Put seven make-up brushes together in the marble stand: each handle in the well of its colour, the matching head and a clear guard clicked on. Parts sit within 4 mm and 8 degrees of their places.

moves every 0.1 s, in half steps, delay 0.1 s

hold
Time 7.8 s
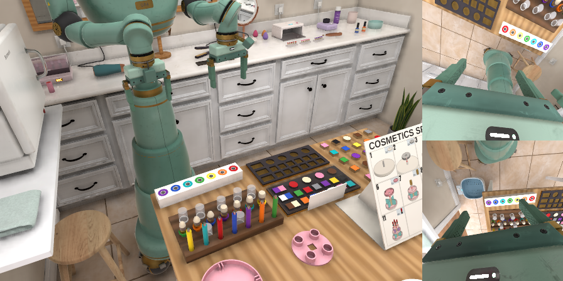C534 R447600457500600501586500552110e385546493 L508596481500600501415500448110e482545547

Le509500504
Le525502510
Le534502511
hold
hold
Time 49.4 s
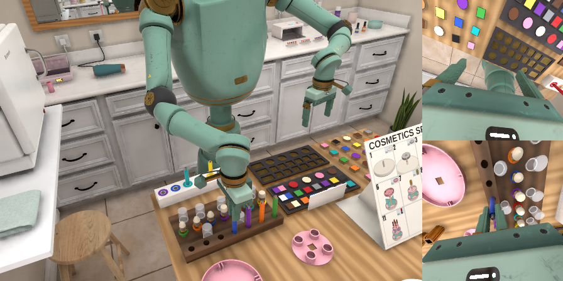C534 R506652389499600500460500592012e457591441 L588638483499600501417500444110e621577547

R472436526
R449452549502500499500
R432468564
R428480571e406506534
R426488572e407500538
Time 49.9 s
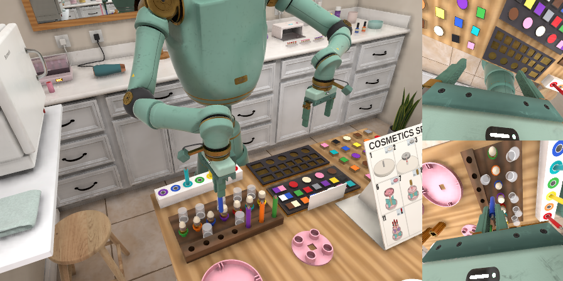C534 R493640401500600499460501592012e437592446 L587638483499600501417500444110e621577547

R426494572502498501500e407492538
R426498572e407484540
R427502574e410478543
R426504572e414472548
R426508572e417468552
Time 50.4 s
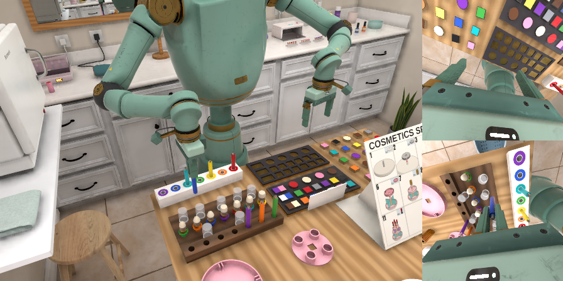C534 R474639420500600500459500591012e413588457 L588638483499600501417500444110e621577547

R431512566e427468553
R439516558502498501500
R454520544
R467522532
R482522517500500500500
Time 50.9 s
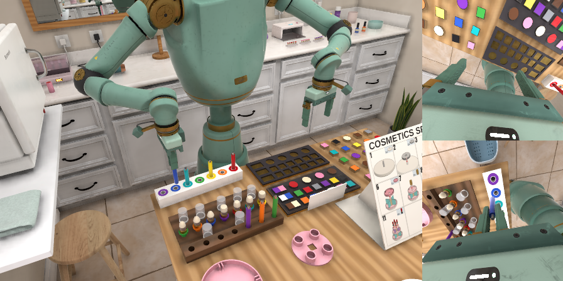C534 R460643433499600501458499591012e399581469 L588638483499600500417500444110e621577547

R492518508
R499514502
R500510500
hold
R501502502
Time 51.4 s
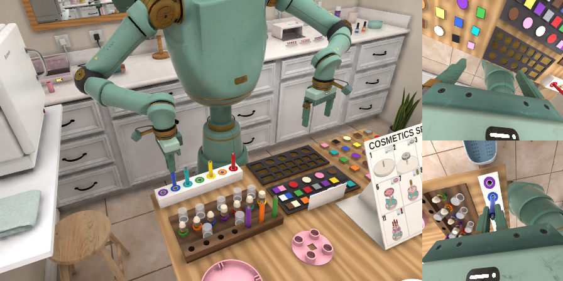C534 R459647434499600501458499591012e399583471 L588638483499600501417500444110e621577547

hold
hold
hold
R500502500
R501508502
R502512501
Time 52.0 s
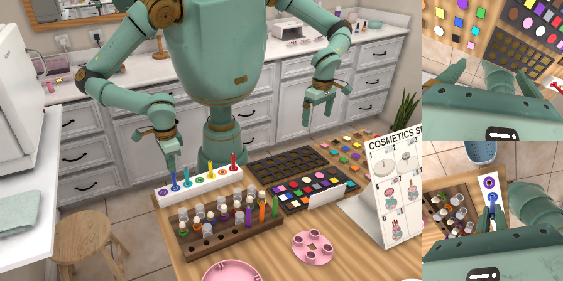C534 R459648434499600501458499591012e399583472 L588638483499600500417500444110e621577547

R502514499e508514508
R500514500e508514508
R501514502e506510507
Re505506503
R500502500
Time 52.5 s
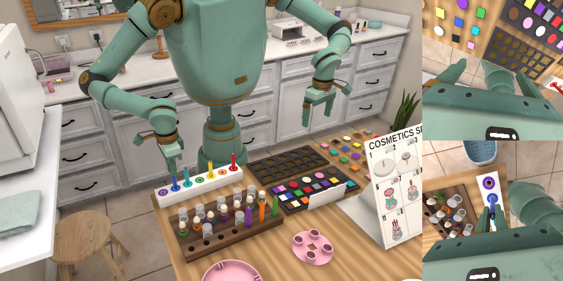C534 R460651434499600500458499591012e400586473 L588638483499600500417500444110e621577547

R500500500500500500500
hold
R498502501
R498510501
R501522502
R501526502
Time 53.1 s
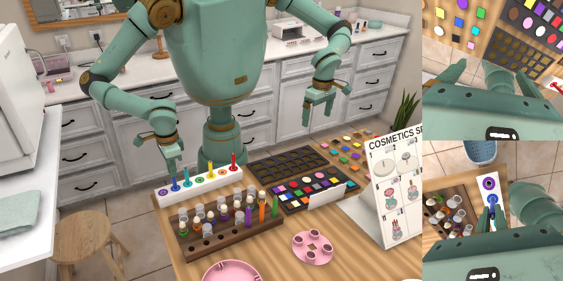C534 R459653434499600501458499591012e401587474 L588638483499600500417500444110e621577547

R500522500
R500516500
R500510500500500500514
hold
hold
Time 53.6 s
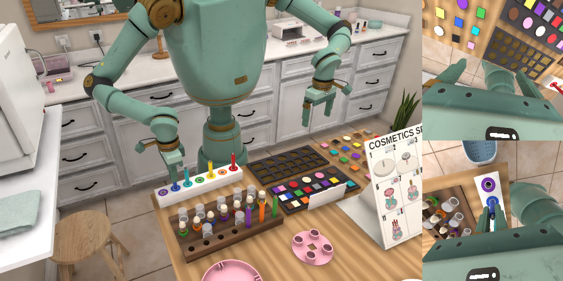C534 R459658434499600500458499591026e402589475 L588638483499600501417500444110e621577547

hold
R500496500
R501484502
R500468500
R500446500e485476483
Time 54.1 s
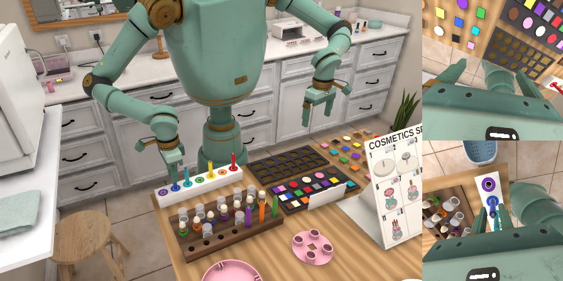C534 R460655434499600500459499591026e401587474 L588638483499600501417500444110e621577547

R505432497e488470472
R535442476e517492454
R566462451e553520436
R583478438e579534431
R587486437502502499500e587534439
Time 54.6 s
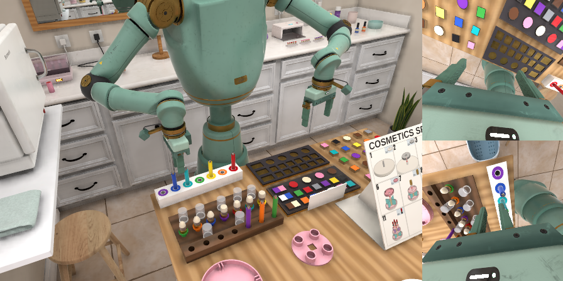C534 R471643426499600500458499591026e409588462 L588638483499600501417500444110e621577547

R587490437e593532446
R587494437e597528451
R589496437e598520457
R587498437e599512461
R587500439498502499500e601506466
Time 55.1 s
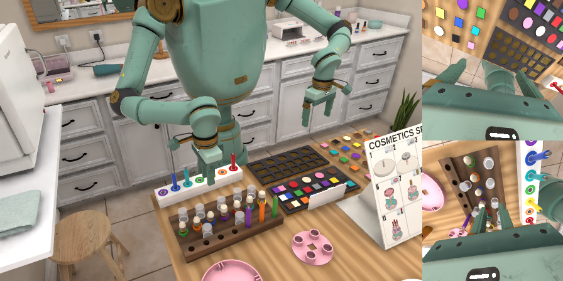C534 R494641409499600502459498591026e435594449 L588638483499600500417500444110e621577547

R585502440e602500470
R578504444
R568508453
R552510463
R538512473
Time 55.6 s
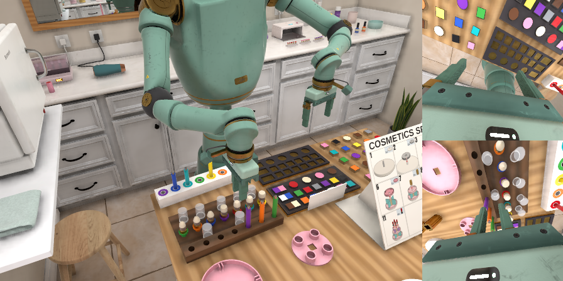C534 R513643395499600501460498592026e459591442 L588638483499600501417500444110e621577547

R521516484
R509518494
R502516499
R498510501
R498506501
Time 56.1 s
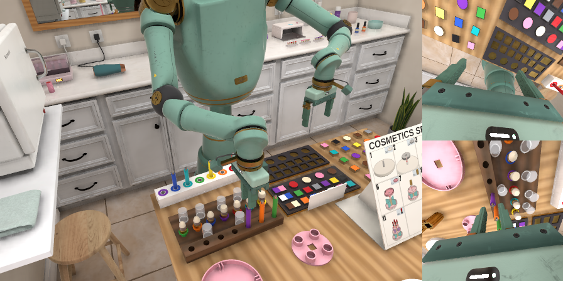C534 R516646393500600501460499592026e463590441 L588638483499600501417500444110e621577547

hold
hold
hold
R501514502
R499530502
R499538502
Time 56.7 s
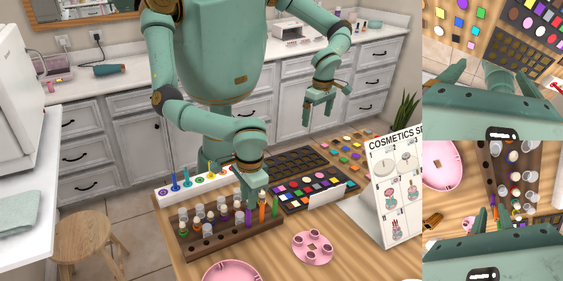C534 R516649393500600501460499592026e464591442 L588638483499600500417500444110e621577547

R500536500
R500532500
R498526501
R498518501
R500510500
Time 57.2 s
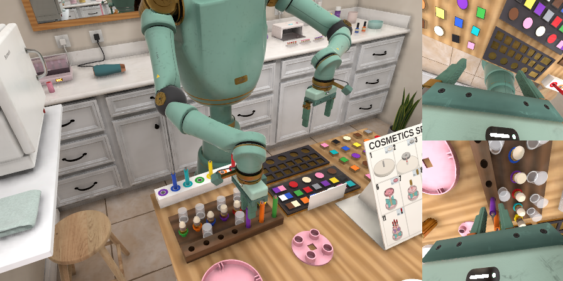C534 R516657393500600501460499592026e466592443 L588638483499600501417500444110e621577547

hold
R501500502
R501500502500500500474
R498500501
hold
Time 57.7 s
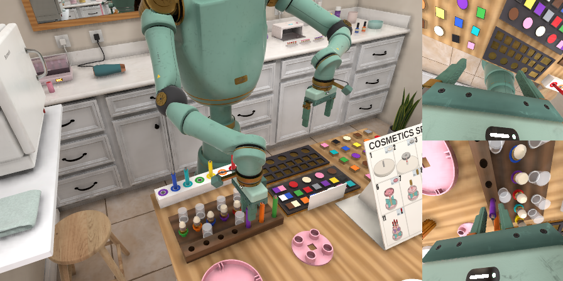C534 R516659393500600501460499592013e466592443 L588638483499600501417500444110e621577547

hold
R501496502
R501484502
R500466500
R498444501
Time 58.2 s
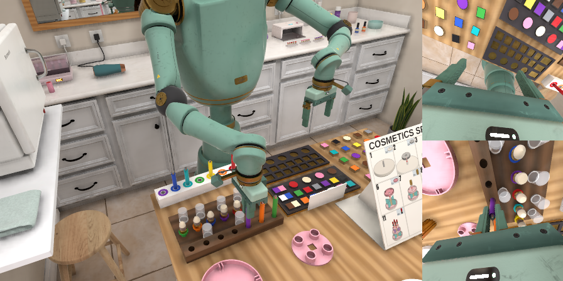C534 R516656393500600501460499592012e465591443 L588638483499600501417500444110e621577547

R494430502
R475426513
R453434527
R428454540
R414476548
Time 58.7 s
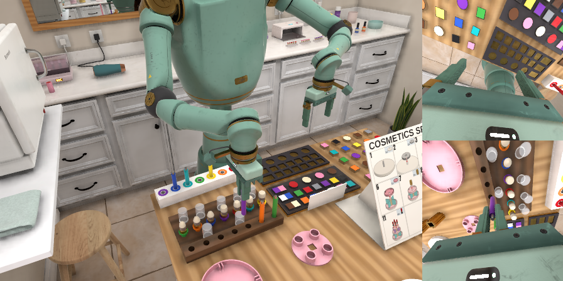C534 R510639397500600499460501592012e451592443 L588638483499600501417500444110e621577547

R406490552
R404496553e397500532
R404500553502498501500e398494538
R404504553e399484542
R404506553e401476548
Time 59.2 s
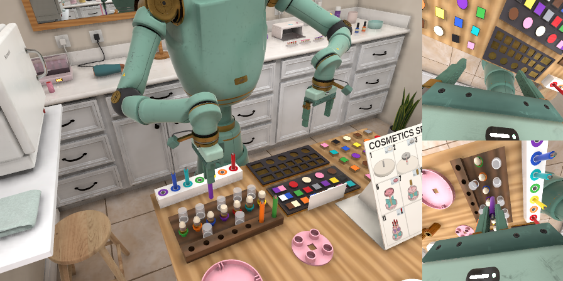C534 R485637410500600500459500591012e424591452 L588638483499600501417500444110e621577547

R404510553e404472553
R406512552e410470558
R408514552e418468564
R416516548e430470564
R424520541e446476562
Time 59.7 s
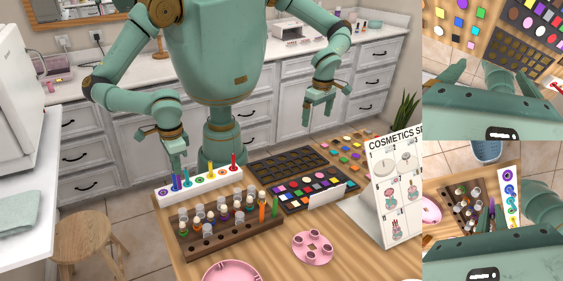C534 R461640423500600500459500591012e401584468 L588638483499600500417500444110e621577547

R442520532e465486553
R459520524501498502500
R476520513
R491518505
R498512501
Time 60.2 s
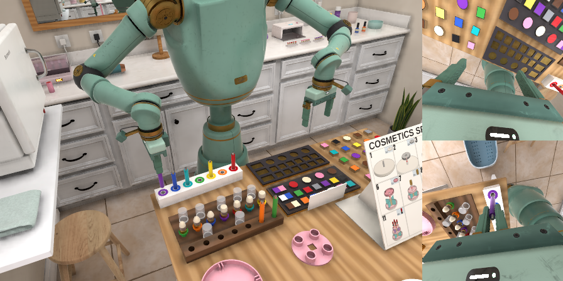C534 R450645430499600501458499591012e396582477 L588638483499600500417500444110e621577547

R500508500
hold
R501502502
hold
hold
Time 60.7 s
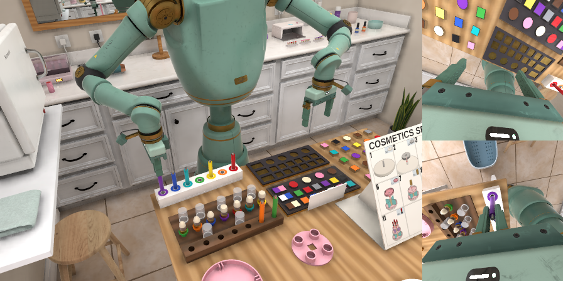C534 R449647430499600501458499591012e397583477 L588638483499600500417500444110e621577547

hold
R500504500
R499510498
R499514498
R500514500
R501514502
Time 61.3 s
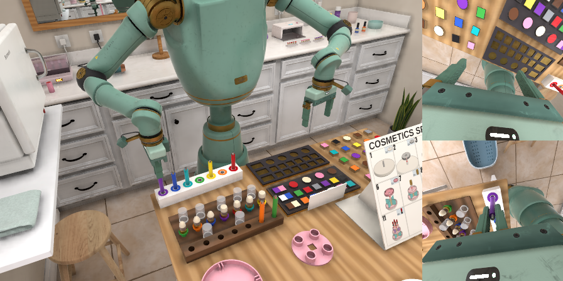C534 R449650430499600501458499591012e398585478 L588638483499600501417500444110e621577547

R500514500
R500508500
hold
hold
R500512500
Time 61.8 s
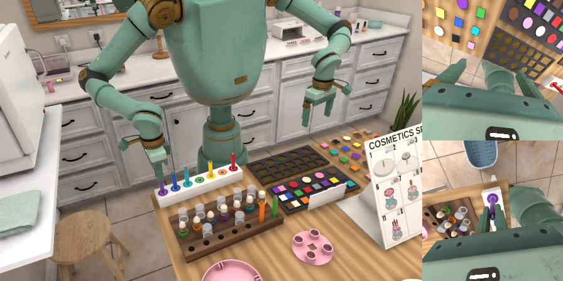C534 R450651430499600501458499591012e398586478 L588638483499600501417500444110e621577547

R501524502e511518511
R500526500
R500522500
R498516501
R500510500500500500514
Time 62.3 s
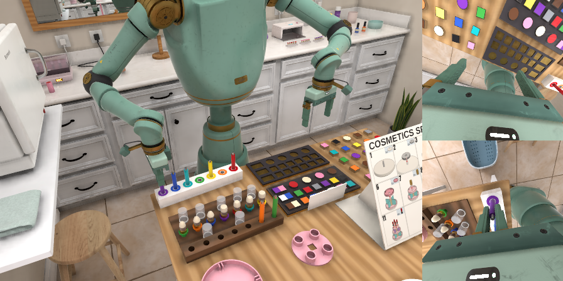C534 R450657430499600501458499591012e401589480 L588638483499600500417500444110e621577547

hold
hold
hold
R499496502
R499484502
R500468500
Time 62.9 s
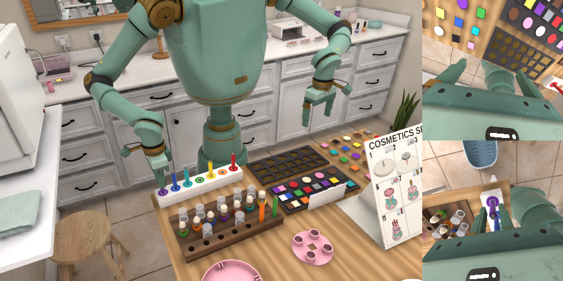C534 R449657430499600501459499591026e400589480 L588638483499600501417500444110e621577547

R500446500
R507432496e482470478
R541444483e508490454
R578464466e541512429
R598480457e566528422
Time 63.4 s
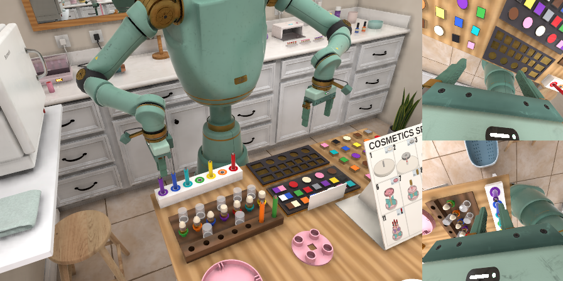C534 R458644426499600501458499591026e401585470 L587638483499600500417500444110e621577547

R602486456500502500500e579534431
R601490458499502498500e588536441
R601492458e594534448
R601494458e599530452
R603496458e603522458
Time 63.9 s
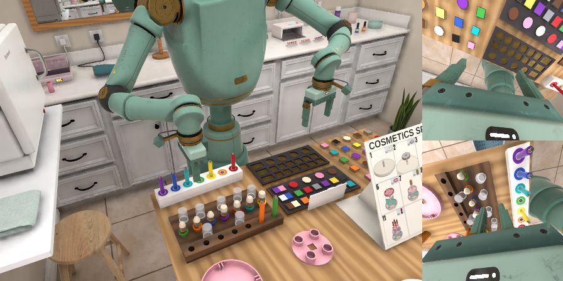C534 R484641415499600501459499591026e425594454 L587638483499600501417500444110e621577547

R603498458e604516464
R601500460
R601502460
R599504459498502499500
R591506463
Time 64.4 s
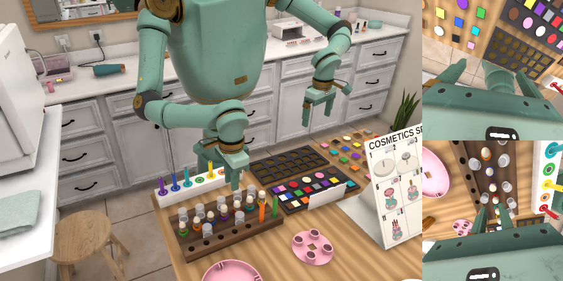C534 R511642403499600501460499592026e454595445 L588638483499600501417500444110e621577547

R578508468
R562510477
R543512484
R525514491
R509518495
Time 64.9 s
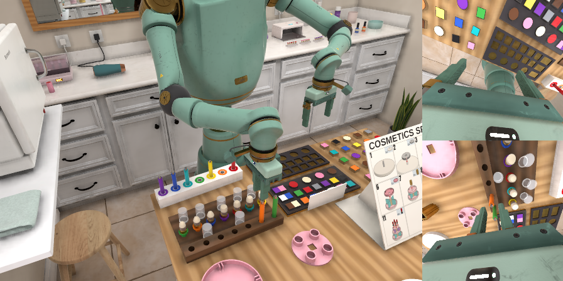C534 R526644397499600501460499592026e470590442 L588638483499600501417500444110e621577547

R502514499
R501510502
hold
R500502500
hold
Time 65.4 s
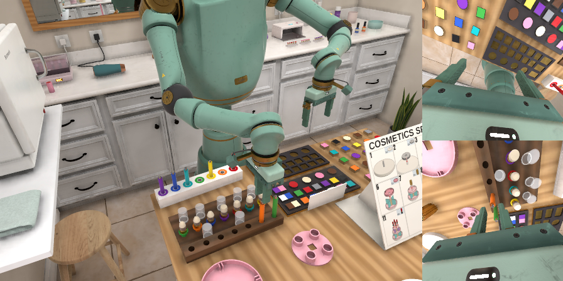C534 R526647397500600500460500592026e470590443 L588638483499600501417500444110e621577547

hold
hold
R498514501
R498530501
R498536501
R500534500
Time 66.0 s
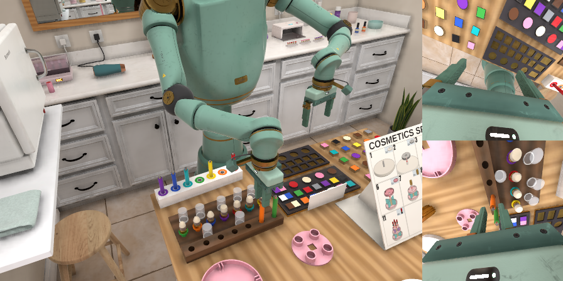C534 R526652397500600500460500592026e471591443 L588638483499600501417500444110e621577547

R501530502
R501526502
R500518500
R498510501
R500504500
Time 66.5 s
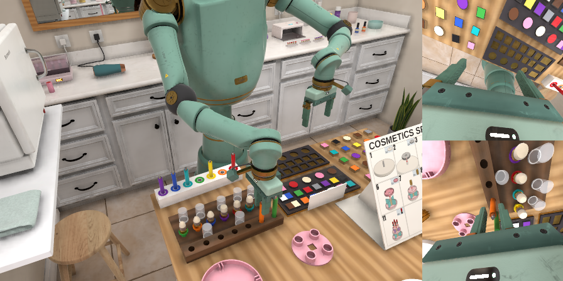C534 R526658397500600500460500592026e473591444 L588638483499600501417500444110e621577547

hold
hold
R498498501500500500474
hold
hold
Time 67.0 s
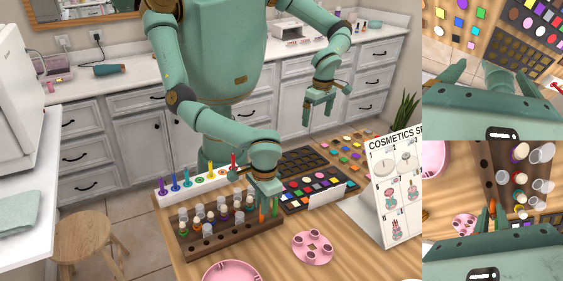C534 R526658397500600500460500592012e473591444 L588638483499600501417500444110e621577547

hold
R500496500
R500484500
R501466502
R499446502
R496432509
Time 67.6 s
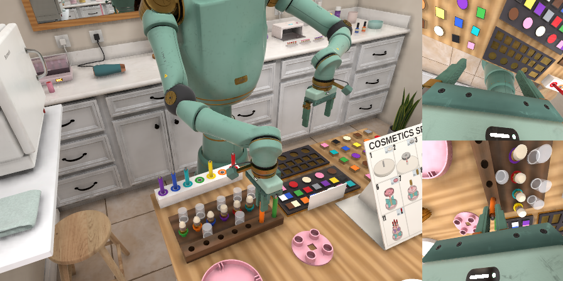C534 R526653397500600500460500592012e471591443 L588638483499600501417500444110e621577547

R484436533
R471452560
R463470576
R460482583
R459490586
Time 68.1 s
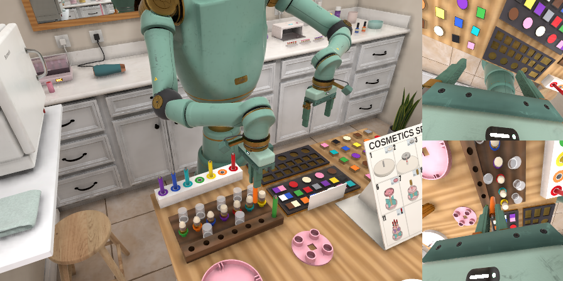C534 R520640410500600499460501592012e457597448 L588638483499600501417500444110e621577547

R459494586504498501500e442520530
R459498586e444516530
R459500586e443512528
R459504586e444508530
R461508585e447508533
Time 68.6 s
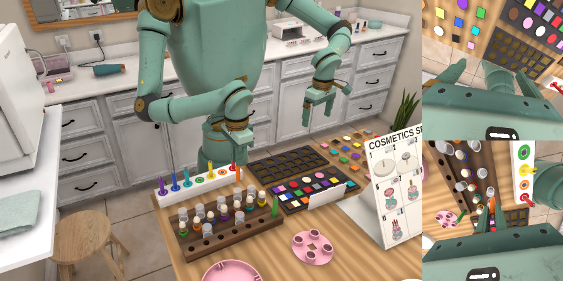C534 R509639432500600500459500591012e441601456 L588638483499600501417500444110e621577547

R462514581e452508536
R465518576501498502500e456508537
R471520560e466508536
R480522543
R489522522
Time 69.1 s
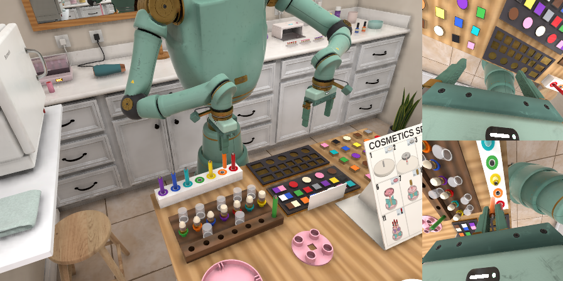C534 R500643450500600500459500591012e431603465 L588638483499600500417500444110e621577547

R496520509
R499514502
R500508500
R500504500
hold
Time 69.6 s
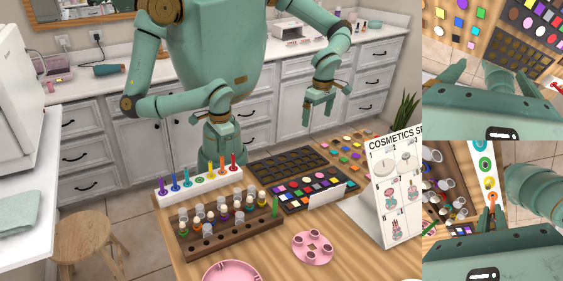C534 R499647452499600500459499591012e430604467 L588638483499600500417500444110e621577547

hold
hold
R500504500
R500510500
R501514502
R499516502
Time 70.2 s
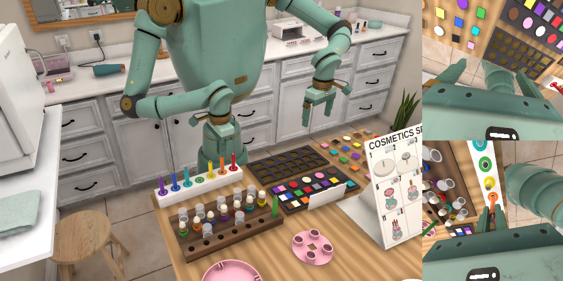C534 R500649452499600500459499591012e430604468 L588638483499600500417500444110e621577547

R498516501
R500514500
R500508500
hold
hold
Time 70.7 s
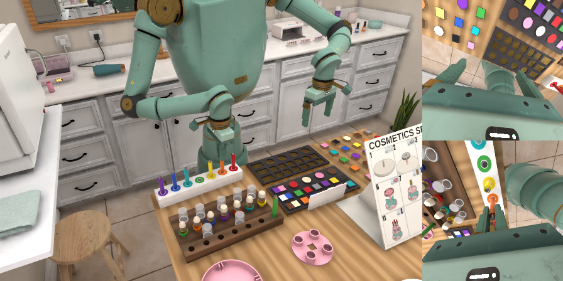C534 R499652452499600500459499591012e430605469 L588638483499600501417500444110e621577547

hold
R500512500
R500524500
R501526502e504508514
R501522502
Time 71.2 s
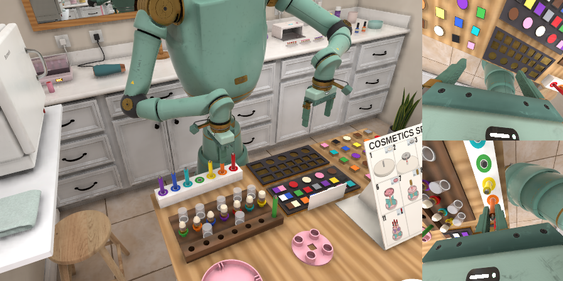C534 R499656452499600500459499591012e430605470 L588638483499600501417500444110e621577547

R500516500
R500510500500500500514
hold
hold
hold
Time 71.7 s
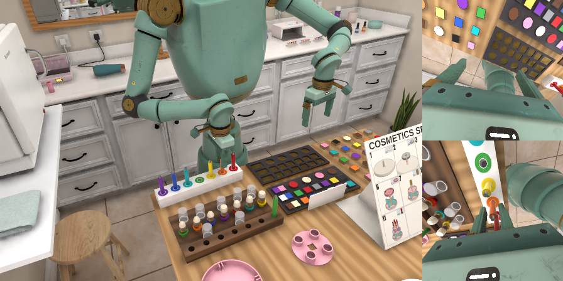C534 R499659452499600500459499591026e431606471 L588638483499600501417500444110e621577547

R499496502
R499484502
R500466500
R501446498
R504432493
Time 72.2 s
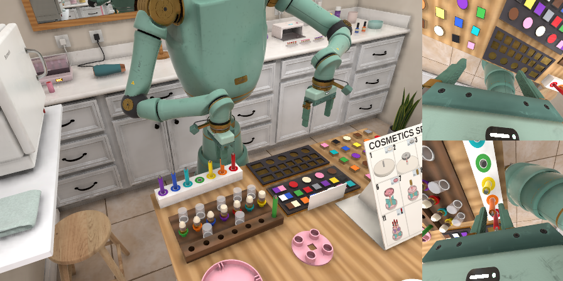C534 R500652452499600500459500591026e430605469 L588638483499600501417500444110e621577547

R521442470
R539462444e551494457
R552478430e563496458
R554486425e566494461
R554490425500502500500e567492463
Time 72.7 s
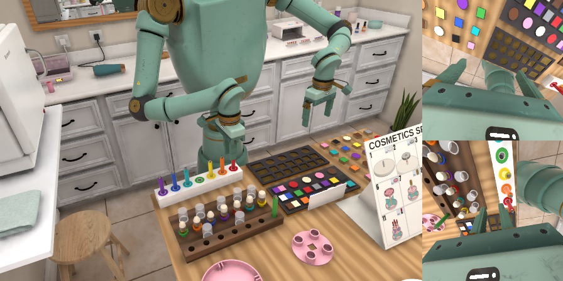C534 R510642438499600501459499591026e443603459 L588638483499600501417500444110e621577547

R554492425e568490467
R554496425e569488471
R554496425e569482473
R554498425e567478473
R552500426498502499500
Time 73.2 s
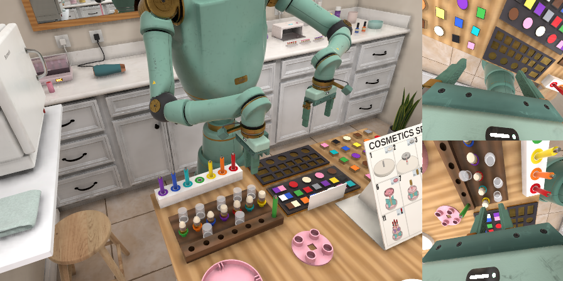C534 R524642418499600501459498591026e462599450 L588638483499600500417500444110e621577547

R551504428
R548506433
R539508446
R526510460
R515514477
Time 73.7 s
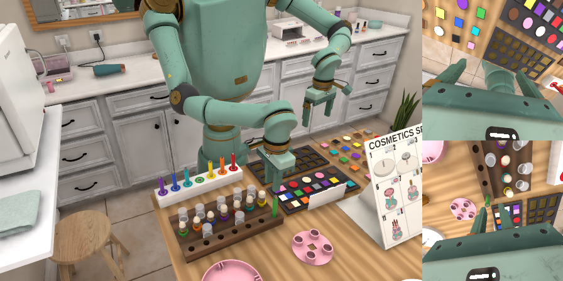C534 R535644403499600502460498592026e477590444 L588638483499600501417500444110e621577547

R506516490
R501514498
R500510500
hold
R498502501
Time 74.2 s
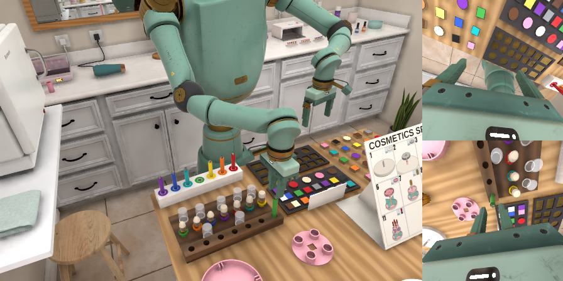C534 R536647402499600501460499592026e479589444 L588638483499600501417500444110e621577547

hold
hold
hold
R500514500
R500530500
R500536500
